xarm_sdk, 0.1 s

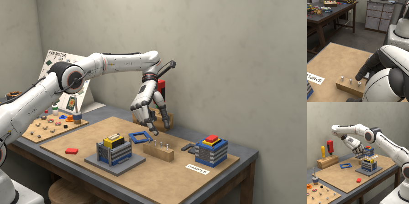R 660 -216 915, 2 -51 -86, -100 0 -2, 29, tips 21 32 177, 22 104 179, 8 61 105, -15 57 94, -30 56 84. Base. Camera -414 -1049 1496, 73 59 -33, 62 -78 -2
arm.set_servo_cartesian([659.9, -215.9, 915.4, -178.8, -30.4, -90.4])
arm.set_gripper_position(183)
arm.move_thumb(20.9, 32.0, 177.0)
arm.move_index(21.7, 104.0, 179.0)
arm.move_middle(8.4, 61.4, 105.2)
arm.move_ring(-14.6, 57.0, 93.6)
arm.move_little(-30.1, 55.9, 84.4)
base.move(0.0, 0.0, 0.0)

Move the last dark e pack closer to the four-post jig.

arm.set_servo_cartesian([658.8, -214.4, 916.2, -178.9, -30.4, -90.5])
arm.set_gripper_position(184)
arm.move_thumb(20.8, 32.1, 177.1)
arm.move_index(21.7, 104.8, 178.8)
arm.move_middle(8.3, 61.4, 105.3)
arm.move_ring(-14.8, 56.9, 93.7)
arm.move_little(-29.6, 56.0, 84.5)
base.move(5.4, -6.4, 0.0)
